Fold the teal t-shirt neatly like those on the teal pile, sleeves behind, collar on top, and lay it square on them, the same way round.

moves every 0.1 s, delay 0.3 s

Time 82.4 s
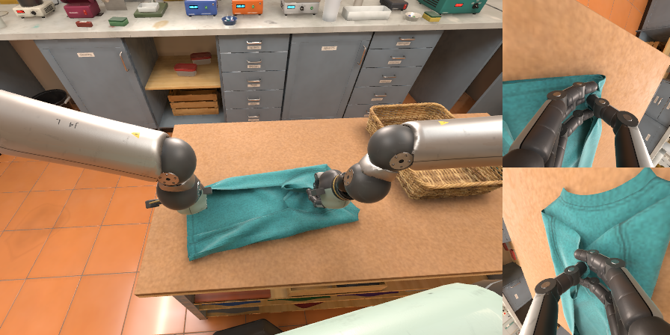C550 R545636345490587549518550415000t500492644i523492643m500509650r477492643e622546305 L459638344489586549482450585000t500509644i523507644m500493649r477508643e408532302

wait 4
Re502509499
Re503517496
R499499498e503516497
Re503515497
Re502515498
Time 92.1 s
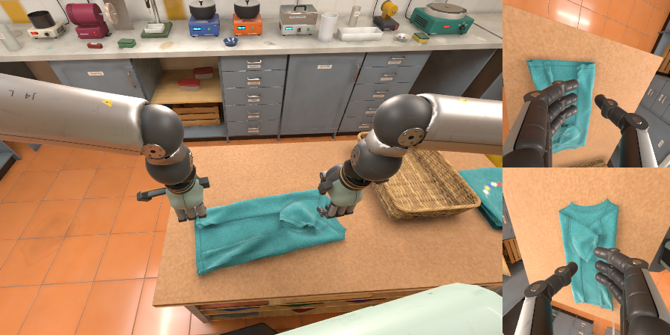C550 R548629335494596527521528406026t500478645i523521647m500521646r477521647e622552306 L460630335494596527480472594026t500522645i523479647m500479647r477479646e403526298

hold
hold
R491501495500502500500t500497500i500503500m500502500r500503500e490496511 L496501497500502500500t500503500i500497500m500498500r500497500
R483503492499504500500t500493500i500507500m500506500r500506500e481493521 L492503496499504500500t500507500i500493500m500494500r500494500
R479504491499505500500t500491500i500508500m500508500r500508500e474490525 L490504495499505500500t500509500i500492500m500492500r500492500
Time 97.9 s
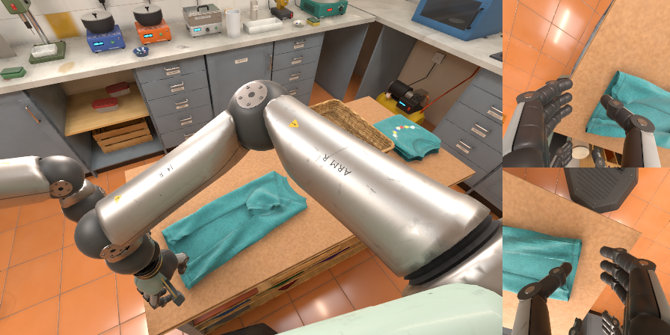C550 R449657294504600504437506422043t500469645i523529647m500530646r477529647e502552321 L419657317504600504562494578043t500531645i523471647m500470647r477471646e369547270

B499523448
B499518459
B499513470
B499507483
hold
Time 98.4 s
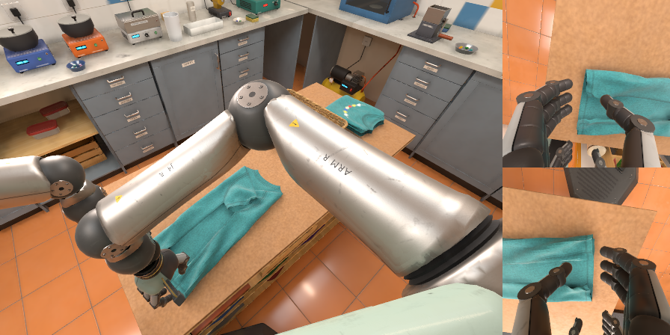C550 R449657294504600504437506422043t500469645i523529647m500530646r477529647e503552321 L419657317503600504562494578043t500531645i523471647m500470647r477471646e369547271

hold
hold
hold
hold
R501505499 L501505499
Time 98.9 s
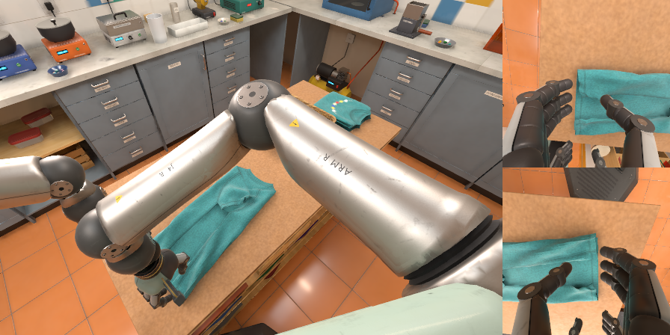C550 R449657294503600504437506422043t500469645i523529647m500530646r477529647e503552321 L419657317503600504562494578043t500531645i523471647m500470647r477471646e369547273

R502511498 L501511499
R502516498 L501517500
R502519499 L501519500
R502520499 L501520500
R501520498e500518498 L501520500
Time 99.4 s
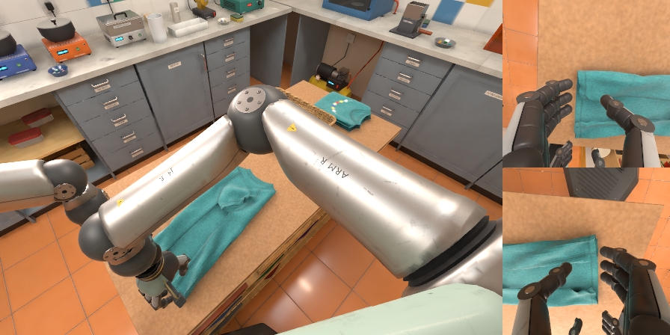C550 R449661293504600504437506422043t500469645i523529647m500530646r477529647e503554321 L419660317503600504562495578043t500531645i523471647m500470647r477471646e369548274

R501517497e499520497 L501518499
R502514498e501518498 L501514499501501500500
R502511499e500512498 L501511499
R502509499e499509498 L501509499e500510499
R501506499e500509498 L501506500e498511498
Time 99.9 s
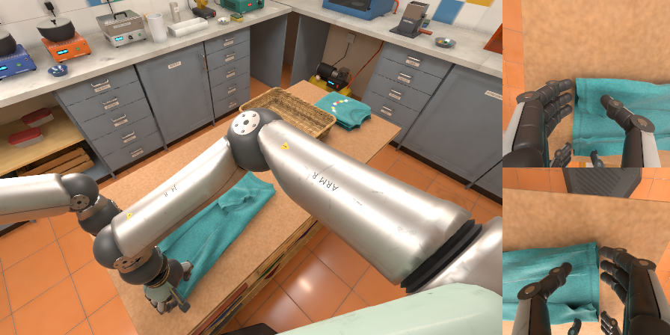C550 R449671293504600504437506422043t500469645i523529647m500530646r477529647e502563319 L419671317504600504562494578043t500531645i523471647m500470647r477471646e371555276

R501504500e501509499 L501503500e498509497
Re501506499 L501501500
L501501499
hold
hold
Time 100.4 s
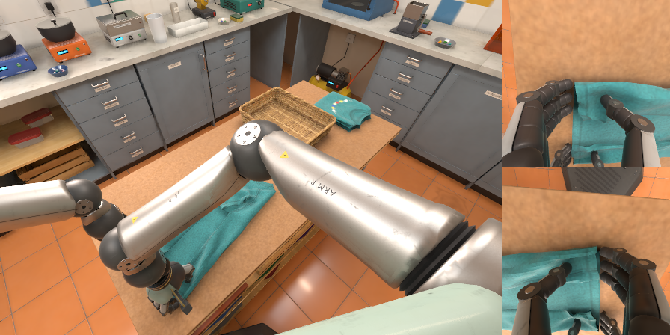C550 R449675293504600504437506422043t500468645i523529647m500530646r477529647e503568319 L419675318504600505563494578043t500531645i523471646m500470647r477471646e371559276

R502502501t500501500i500499500r500499500 L502502500499500500500t500499500
R503503502500500500500t500504500i500496500m500496500r500496500 L503503502t500496500i500504500m500504500r500504500
R504503503t500505500i500495500r500495500 L503503502t500495500
R505503504m500496500 L504503503t500495500r500505500
R505503505t500505500m500496500r500495500 L504503503t500495500m500505500r500505500
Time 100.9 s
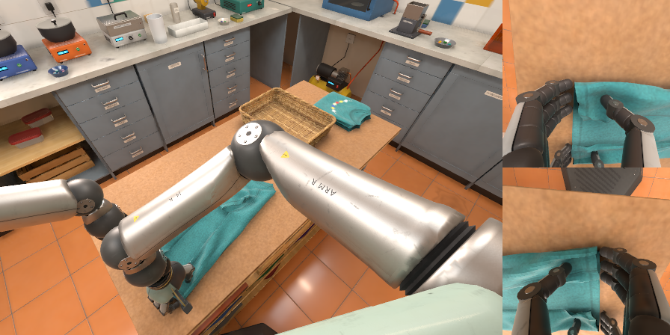C550 R449675293503600504437505422043t500468645i523529646m500529646r477529647e503568319 L419675318503600504563495578043t500531645i523470646m500470646r477471646e371560276

R505503504501500499500t500505500m500496500r500495500 L504503503501500499500t500495500i500505500m500505500r500505500
R505503504502500499500t500505500m500496500r500495500 L504503504t500495500i500502500m500505500r500505500
R505503504t500505500m500496500r500495500 L504503504501500498500t500495500i500501500m500505500r500505500
R505503505502500499500t500505500m500496500r500495500 L504503504t500495500i500501500m500505500r500505500
R505503505t500505500m500496500r500495500 L504504503501500498500t500495500i500501500m500505500r500505500
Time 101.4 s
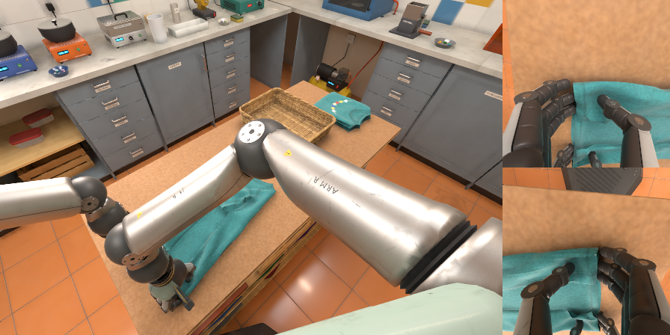C550 R450675295504600504437505422031t500474645i523530647m500523646r477523647e504568320 L420675319503600504563495578032t500525645i523467647m500476647r477478646e372560278

R505503505t500505500i500499500m500496500r500495500 L504504503t500495500i500501500m500505500r500505500
R506503505502499499500t500505500m500496500r500495500 L504504503501500498500t500496500i500501500m500505500r500505500
R505503505t500505500i500499500m500496500r500495500 L504504503502500498500t500496500i500500501m500506500r500505500
R505504504502500499500t500505500i500499500m500496500r500495500 L504504503t500496501i500501501m500506500r500505500
Rt500505500i500499500m500495500r500495500 Lt500496501i500501501m500506500r500505500
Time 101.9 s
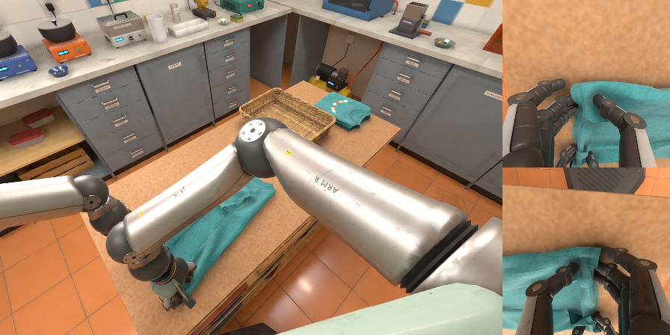C550 R451675296504600505437506422020t500480645i523532647m500518646r477516647e505568321 L421675321503600505562494578019t500519645i523460646m500482647r477484647e373560279

R504504503502500499500t500505500i500499500m500495500r500494500 Lt500496501i500501501m500506500r500505500
Rt500505500i500500501m500495500r500494499 Lt500495500i500501501m500506499r500506500
Rt500505500m500495500r500494500 Lt500495500m500507499r500506500
Rt500501499i500500501m500494499r500493499 L501504499t500497500i500501501m500508499r500506500
Rt500500499m500493499 Lt500500499r500507500
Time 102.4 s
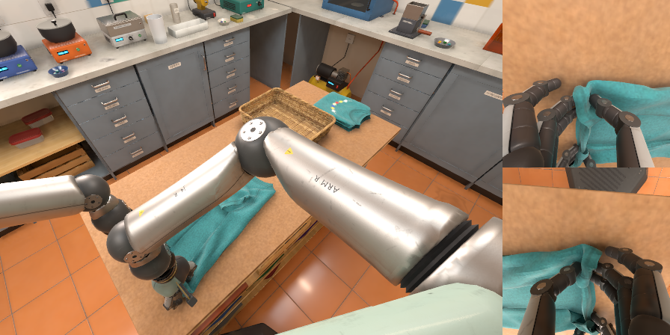C550 R452675297505600505437507422010t500485645i523537646m500513647r477510647e504567321 L422675322504600506562493578007t500513645i523454646m500489648r477491647e373560279

Rm500492499r500492499 Lt500495498i500503500m500505497r500503498
Rr500494499 Lt500488495i500507500m500508496r500506496
Rm500492499 Lt500483492i500510500m500511495r500508495
Rt500505498i500498500m500496498 Lt500482492m500512495
Rt500511496i500495500m500493497r500494497
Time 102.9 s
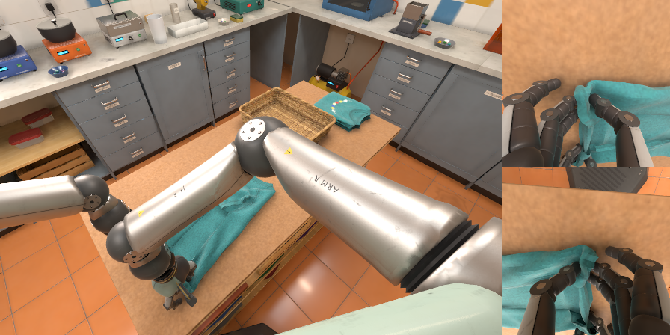C550 R452675297505600505438507422008t500484645i523537646m500510648r477504648e504567321 L422675322504600507562492578005t500512645i523454646m500490648r477496647e372560279

Rt500517493i500492499m500490495r500491495
Rt500517492i500491499m500489495r500490495
Rt500516493
R503503501
hold
hold
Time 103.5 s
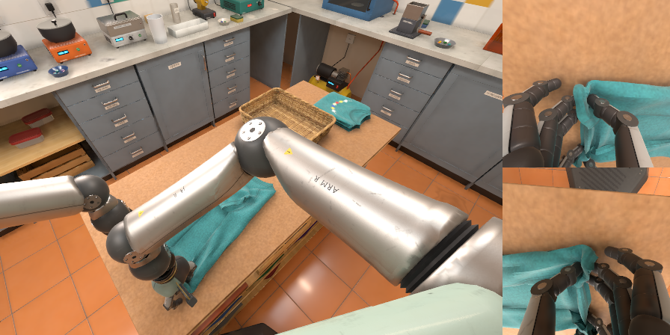C550 R452675297505600506438508422004t500487644i523534646m500509647r477501646e504567321 L422675322504600507562492578003t500510644i523455646m500489648r477499645e373560279

R503501501 L501502500
R504494501500500500500 L501495500
R504485501499500501500 L501486500499500500500
R504480502t500514494i500499500m500488495 L502481501i500504500
R505479502498500501500 L504479503498500501500t500485493m500514495r500506498
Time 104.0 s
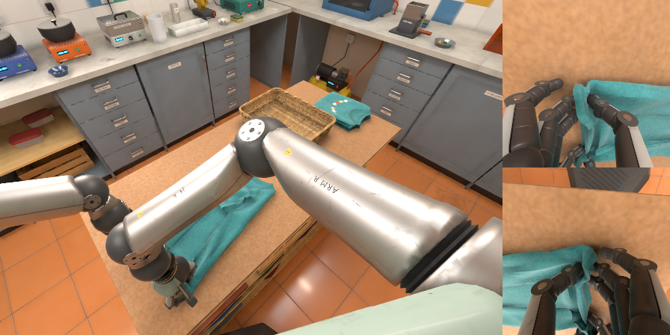C550 R452675297505600507438508422003t500488644i523528645m500509647r477501646e504567320 L422675322504600506562492578003t500509644i523460646m500489648r477499645e373560278

R506480503498500501500 L504479504
R506480505498500502500m500487495r500491496 L505479506498500502500t500484493m500515495
R507480507498500502500 L507479507498500502500i500501500r500506497
R509479509498500502500 L509479509498500502500m500516494
R510478509497500502500t500514494 L509478510497500502500i500502500m500517494r500506497
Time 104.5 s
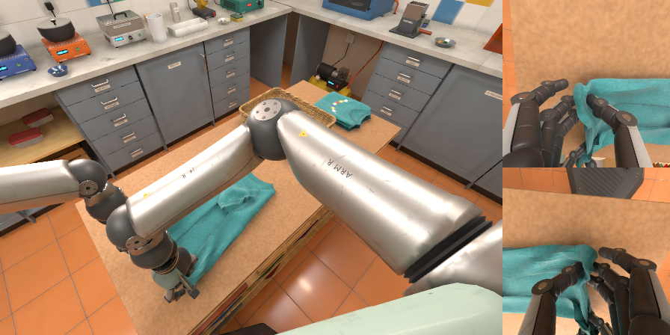C550 R454665298503600504438505422003t500488644i523527645m500509647r477501646e509562324 L423665323503600504562495578003t500508644i523465646m500488648r477500645e373555279

R510479510497501501500 L510479511497500502500t500485493
R511479512497501501500e518480509 L511479513498500502500e517486516
R512480513498500502500i500499500e520473509 L511479513497500503500t500484492m500518493r500507497
R513480514498500502500e523478509 L512479514497500503500i500501500
R514481514497500502500t500515493e525486508 L514481514497500502500e522485517
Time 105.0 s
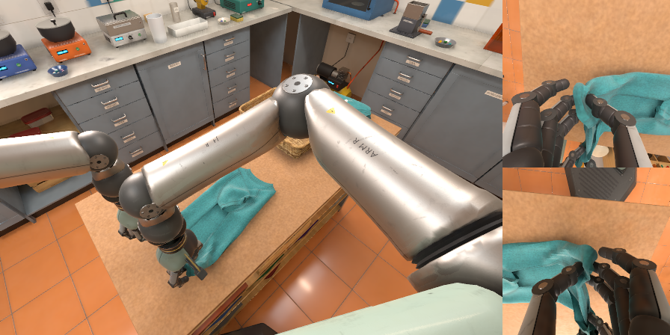C550 R458653304499600499437499422003t500488644i523527645m500509648r477500646e519555330 L428653328500600499562501578002t500507644i523466646m500487649r477500645e378549285

R514482515497500502500 L514482515497501502500e525482517
R514483515497500502500 L513482516498500503500e525486516
R515483516497500502500 L514483517498500503500e525489515
R515485516497500502500 L515485516497500502500e528488515
R515487517497500502500 L515486516497500502500e533484515
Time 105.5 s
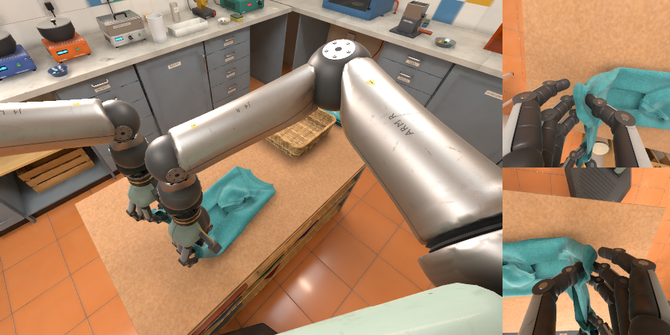C550 R465643312495600494438493422003t500489644i523526645m500510648r477501646e531544334 L434643336495600494563508578002t500507644i523467646m500487649r477501645e389540293

R515487517498500502500 L514487517498500502500
R515489516498501501500 L514488517498500502500
R515491516498501501500 L514490516498500502500e532494512
R514492515498500502500 L513493516498500502500e535492511
R513494515498500502500 L513494515498500502500e532497509
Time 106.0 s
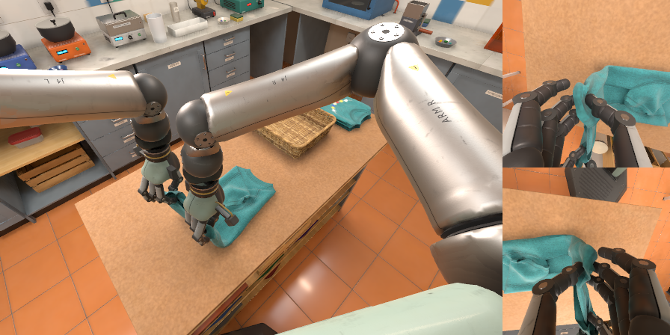C550 R472635321491599489438486422003t500489644i523526645m500510648r477501646e546540336 L441635346492599489562514577002t500506644i523467646m500487649r477501645e404533300

R513496514498500501500 L512495514e530503509
R512497513498500501500 L511497513499500501500
R511498512 L510498512499500502500
R509499510499500501500 L509499510499500501500
R506499506 L505499505
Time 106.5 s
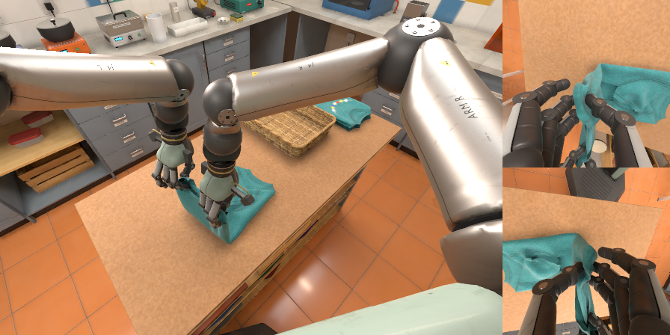C550 R479632329488598485439481423003t500489644i523526645m500510648r477501646e556538336 L448632354489598485562519577002t500506644i523467646m500487649r477501645e420531306

hold
hold
hold
hold
hold
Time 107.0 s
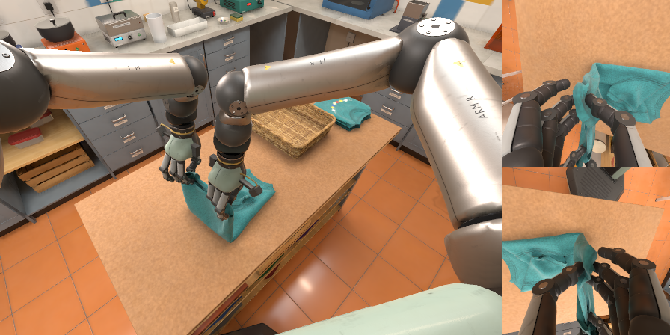C550 R482632334487598484439479424003t500489644i523526645m500510648r477501646e561539336 L451632358487598484561520576002t500506644i523467646m500487649r477501645e429532307

hold
hold
hold
R499499497 L499500498500500501500
R498499497 L498500498 B501499500
R498500497 L497499497 B501498499
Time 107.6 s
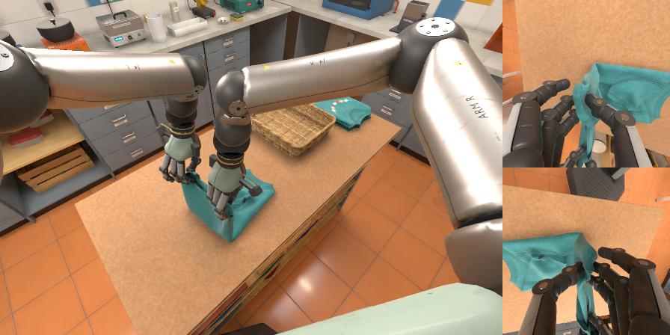C550 R482632334487598484439479424003t500489644i523526645m500510648r477501646e561539336 L451632358487598484561520576002t500506644i523467646m500487649r477501645e429532308

R497500497 L496499496 B502496499
R497499495 L496499495 B503496499
R496499494 L495499495 B503495499
R495500494 L494499494 B503495499
R494499493 L493499492500499500500 B504494499
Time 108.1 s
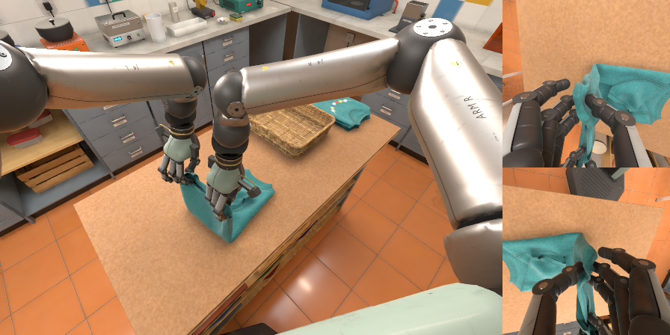C550 R481632333487598484439479424003t500489644i523526645m500510648r477501646e560539336 L451632357487598484561521576002t500506644i523467646m500487649r477501645e428532308

R494499493 L493499492 B504493499
R493499493 L492500492 B504492499
R492499492500499500500 L492499492 B505491499
R492499491 L491499491 B506491498
R491499490 L490499490 B506490498
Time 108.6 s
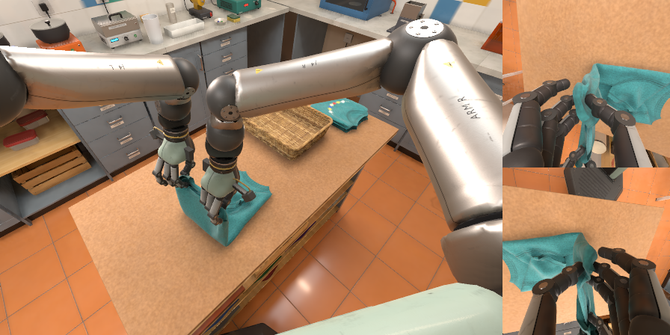C550 R478632330487598484439479423003t500489644i523526645m500510648r477501647e558539337 L447632355487598484561521577002t500506644i523467646m500487649r477501645e423531306

R490500490 L489499490 B506490498
R489500489e489499500 L489499489500499500500 B507489498
R490499489 L489499488 B507489498
R489499488 L488499488 B507488498
R489499488500499500500 L488499488 B507487498
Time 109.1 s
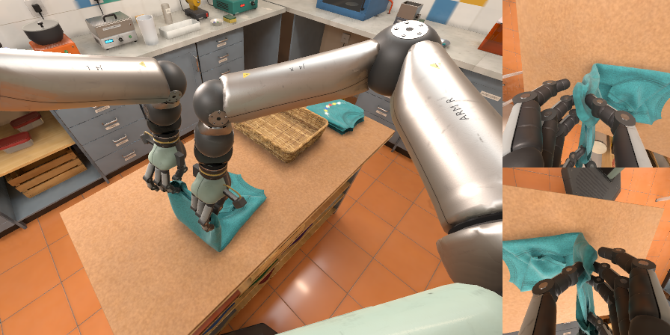C550 R473632326487598484440479423003t500489644i523526645m500510648r477501647e552540337 L442632350487598484561521577002t500506644i523467646m500487649r477501645e416530304

R489499487 L488499487 B508487498
R489500487 L488499487500499500500 B508487498
R487500487 L487499487 B508486497
R487499487 L486499486 B509485497
R488499486 L487499486 B509486498
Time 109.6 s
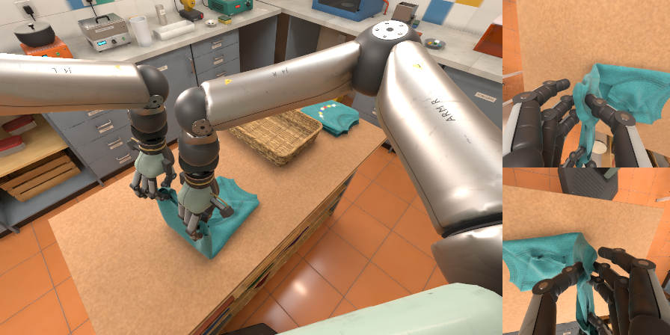C550 R467632320488598484440480422003t500489644i523526645m500510648r477501647e546540336 L436632344487598484560521577002t500506644i523467646m500487649r477501645e408528301

R488499487500499500500 L487499487500499500500 B508486498
R487499486 L486499486 B508486497
R487499485 L485499485 B509485497
R488499486 L486499485 B509485498
R488499487 L487499486 B509485498
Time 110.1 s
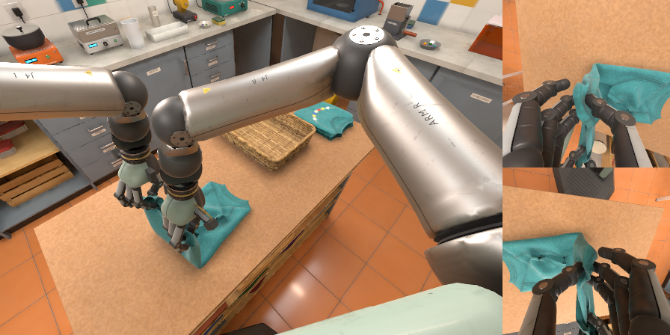C550 R459632313488598483441479422003t500489644i523526645m500510648r477501647e538541335 L428632337487598484559520578002t500506644i523467646m500487649r477501645e398527296

R488500487e484499495 L488499487499499500500 B509486497
R488500486500499501500 L487499486 B509486497
R488499486 L486499486500499500500 B509485497
R488498486 L487499486 B508486498
R488499486500500500500 L488499486 B508486498
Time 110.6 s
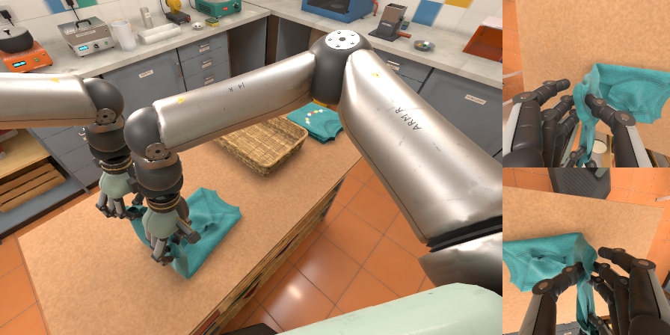C550 R452632306488598483441480422003t500489644i523526645m500510648r477501647e529541333 L420632330488598483559521578002t500506644i523467646m500487649r477501645e390526290

R489500487 L489498486e492497491 B508486498
R489499487 L488498487 B509486497
R491499488500499500500 L489499488500499501500 B508487497
R490499488 L489499488 B508487498
R490499488 L490499488 B507488498
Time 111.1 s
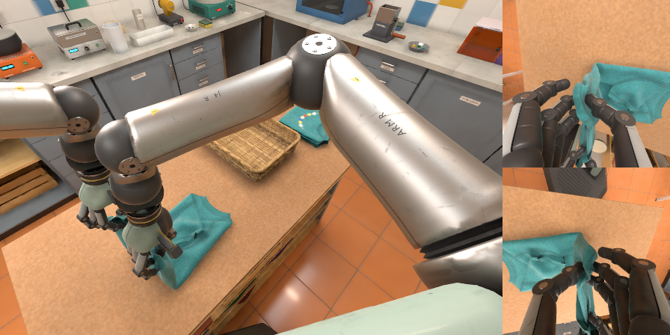C550 R445632300488598483442479421003t500489644i523526645m500510648r477501646e522541331 L413632323488598483558521579002t500506644i523467646m500487649r477501645e383525284

R491499488 L490499488m500519493 B507489498
R491499489 L490499488500499500500 B507489498
R492499490 L492499490 B506489498
R493500491 L492499491 B506490498
R494499491500499500500 L493498491i500501500 B506491499
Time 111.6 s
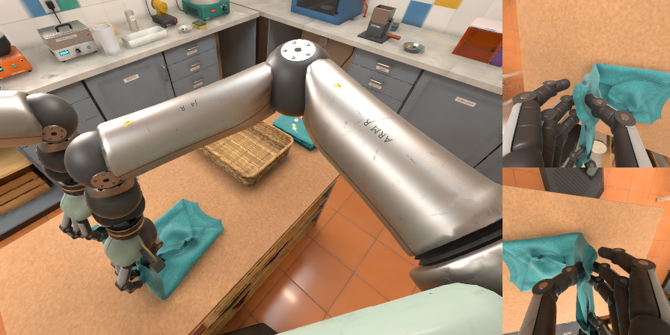C550 R439632294488598483443480420003t500489644i523526645m500510648r477501647e514542327 L407632317488598483557521579002t500506644i523467646m500487649r477501645e377525278

R494499491 L493498491 B505491499
R494499491 L493499492r500507497 B504492499
R496499493 L495499492 B504493498
R496499493 L495499493t500484492 B504494499
R496500494 L496499494 B504495499
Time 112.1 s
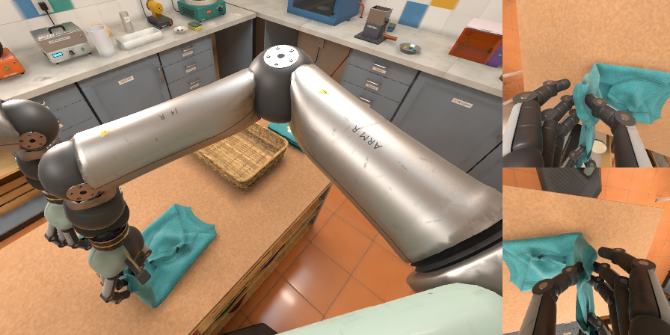C550 R434632289489598483444480420003t500489644i523526645m500510648r477501646e509542324 L402632312488598483557521580002t500506644i523468646m500487649r477501645e373525272

R497500495 L497499495500499500500 B503495499
R498499496 L497499496 B502496499
R499499496 L498499497 B502497500
L499499497 B502498500
R500499498 L500499498
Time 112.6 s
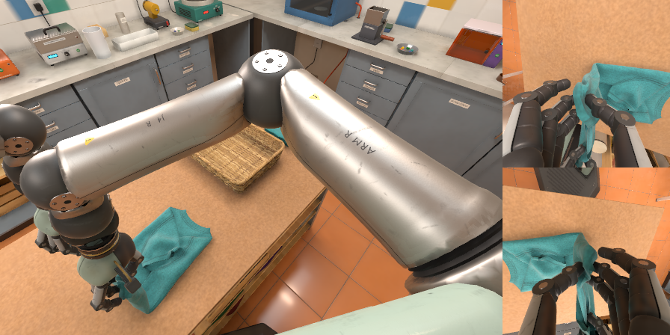C550 R431632286489598483444480420003t500489644i523526645m500510648r477501646e506543322 L399632309488598483556521580002t500506644i523468646m500487650r477501646e371526269

hold
hold
hold
hold
hold
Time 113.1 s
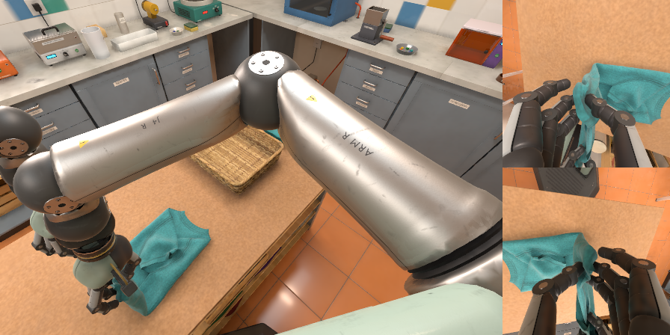C550 R430632285489598483444480420003t500489644i523526645m500510648r477501647e505543321 L398632308488598483556521580002t500506644i523468646m500487650r477501646e370526268

hold
R506500504 L505499504
R510500508499500501500 L508499508499500501500
R512501512498500502500 L511501512
R512503513 L512503514499500501500
R512505514499500501500 L511504514499500501500
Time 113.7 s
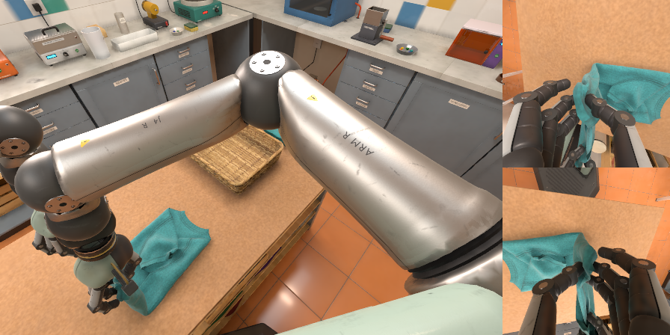C550 R431632286489598483444480420003t500489644i523526645m500510648r477501647e506543322 L399632309488598483556521580002t500506644i523468646m500487650r477501646e371526269

R512506514499500501500 L511506514499500501500
R512508514498500501500 L511508514498500501500
R513510514498500501500 L512509515498500501500
R513511515498500501500 L512511515499500502500
R512512515498500501500 L512512515499500502500
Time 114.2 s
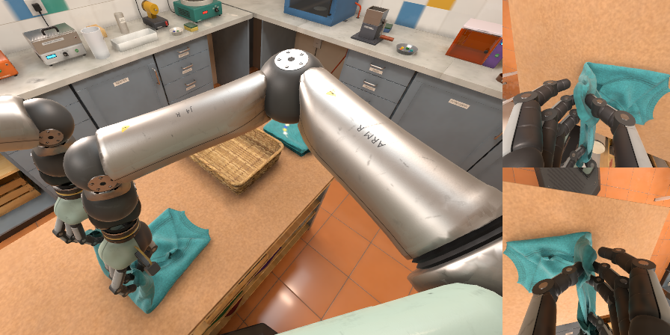C550 R436634294486597481444476420003t500489644i523526645m500510648r477501647e514545327 L404634316486597480556524580002t500506644i523468646m500487650r477501646e377527278

R512513515498500501500 L512513515499500501500
R512514515498500502500 L512513514498500501500
R512514514 L511513514498500502500
R513514515499500501500 L511514515
R513513515498500501500 L512514515499500501500
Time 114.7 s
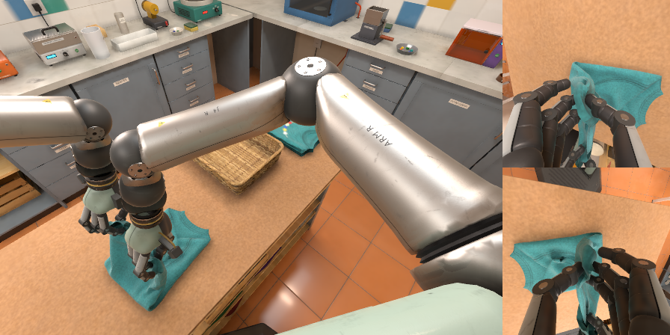C550 R442641302484596477445472421003t500489644i523526645m500510648r477501647e523550331 L410641325484596477555528579002t500506644i523468646m500487650r477501646e387532290

R512513515498501502500 L511513514498500501500
R512514514498500502500 L511513514498500502500
R512515514498500501500 L512514514
R511515513499500501500 L511514513499500501500
R510515511499500501500 L509515512499500501500
